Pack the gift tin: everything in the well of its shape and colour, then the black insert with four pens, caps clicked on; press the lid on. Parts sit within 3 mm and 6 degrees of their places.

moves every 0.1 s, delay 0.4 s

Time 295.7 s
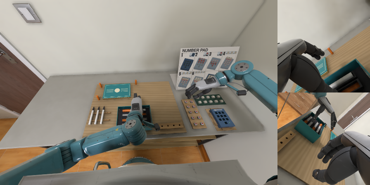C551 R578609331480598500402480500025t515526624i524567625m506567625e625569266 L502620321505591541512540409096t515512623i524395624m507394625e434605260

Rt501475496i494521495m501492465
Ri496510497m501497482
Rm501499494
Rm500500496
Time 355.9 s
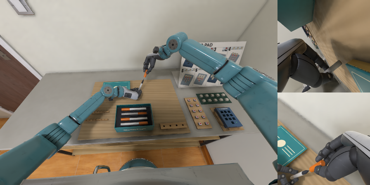C551 R514593366469592475465513593006t515535624i524556625m506556625e589556304 L502625356544538581416487552000t515464624i516443626m507455563e424595271

R500503499501501502500 L500501500
R500506498503502504500 L500502500
R501507497503502504500
R501506498503502503500t502509497i498493497
R499504499
hold
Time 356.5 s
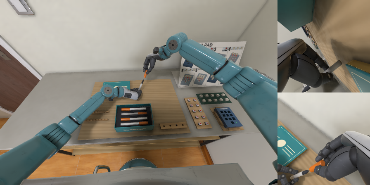C551 R514594365467591476465512593006t515535624i524556625m506556625e590558303 L502625356544538581416487552000t515464624i516443626m507455563e424595271

R500501500
hold
Rt501507498i499496499m500498499
hold
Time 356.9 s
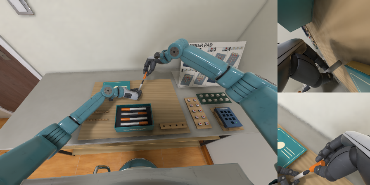C551 R514596365463591480467508594006t516535624i524555625m506556625e592559301 L502625356544538581416487552000t515464624i516443626m507455563e424596271

R499503499
R497509497
R494514496499499500500e498503500
R493515496499499499500 Lt502489497
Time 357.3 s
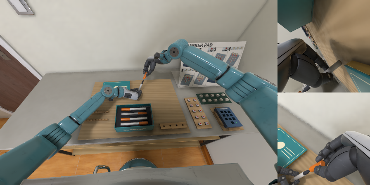C551 R514596365463591480467508594006t516534624i524556625m506556625e592560301 L502625356544538581416487552000t515464624i516443626m507455563e424595271

R494514497
R495513496
R497508498t500503499i499497499m500499499
R499503499t500501500i500499500m500499500
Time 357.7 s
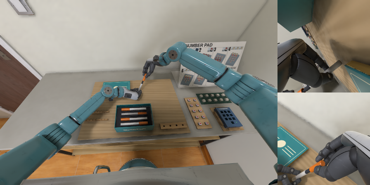C551 R512600364463591478466509594006t516534624i524556625m506556625e591561301 L502625356544538581416487552000t515464624i516443626m507455563e424595271

Rt500499500i500501500m500501500
Rt500499500i500502500m500502500
R500501500t500498500i500503500m500503500
Rt500497500i500503500m500503500
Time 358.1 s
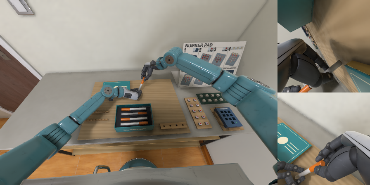C551 R511604363464591478466509594007t516534624i524556625m506556625e590563301 L502625356544538581416487552000t516464624i517443626m507455563e424595271

Rt500496500i500504500m500504500
Rt500498500
Ri500504500m500504500
hold
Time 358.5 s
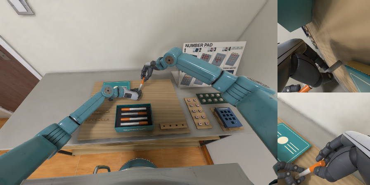C551 R511605362464591478466509594011t515532624i524559626m506558625e590563301 L502625356544538581416487552000t516464624i517443626m507455563e424595271

R501497501
R503491502
R505487503
R505487504
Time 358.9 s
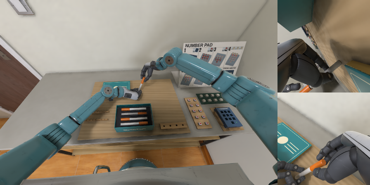C551 R511605362464591478466509594018t515529624i524563625m506563625e590563301 L502625356544538581416487552000t516464624i517443626m507455563e424595271

R504491503
hold
R500499500
Rt500502500i500497500m501498500
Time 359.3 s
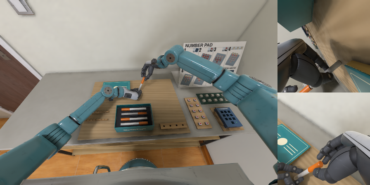C551 R512601363464591479466509594019t515529624i524564626m506564625e591561301 L502625356544538581416487552000t516464624i517443626m507455563e424595271

Rt500504500i500494500m501496500
hold
Rt500504500i500494499m500496500
Rt500503500i500494499m500495500
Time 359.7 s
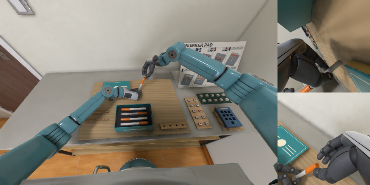C551 R513599364464591478466509594019t515530624i524564626m506564625e591560301 L502625356544538581416487552000t516464624i517443626m507455563e424595271

Rt500503500i500495500
Rt499503500i500496500m500495500
Rt499503500i500496500m500495500
Rt500503500m500495500
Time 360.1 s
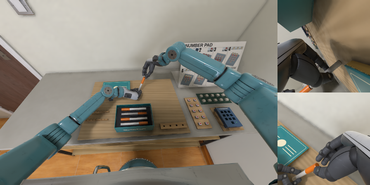C551 R513599364464591478466509594008t516534624i524556625m507559625e591560301 L502625356544538581416487552000t516464624i517443626m507455563e424595271

Rt500504500
Rt500504500
Rt500504500
Rt500501500i499500500
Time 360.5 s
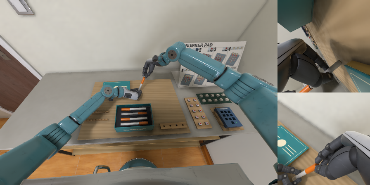C551 R513599364464591478466509594000t515538624i524551625m507553625e591560301 L502625356544538581416487552000t516464624i517443626m507455563e424595271

Rt500504499i499497500m499497499
Rt501508497i498495499m499495498
Rt501511496i498493498m499494497
R500500501498499499500t500504499i499498499m500498499
R499501501497498499500t500502499i500499499 L500501500
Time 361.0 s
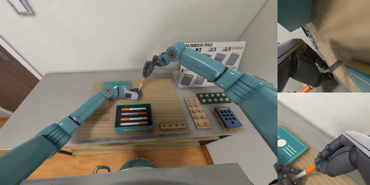C551 R513599364464591478466509594000t515540624i524551625m507551625e591560301 L502625356544538581416487552000t516464624i517443626m507455563e424595271

R498502501496498499500
R499503501497499499500t501504499
R498505500498499499500
R497509498
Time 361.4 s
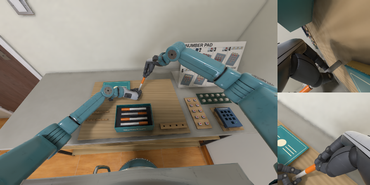C551 R513599364465591477465511593000t515541624i523549625m506550625e590560302 L502625356544538581416487552000t516464624i517443626m507455563e424595271

R496512497
R496514496t501509497i500499499m500499500
R496514495t502513495i499497498m500497499
R496513495
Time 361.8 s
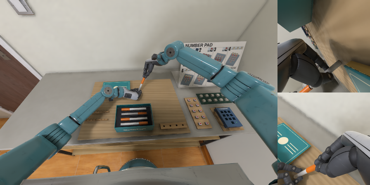C551 R512600364466590473464514592000t515540625i523548625m506548624e588560303 L502626356544538581416487552000t516464624i517443626m507455563e424596271

hold
hold
R500503498 Lt501488495i501510496
R503494501
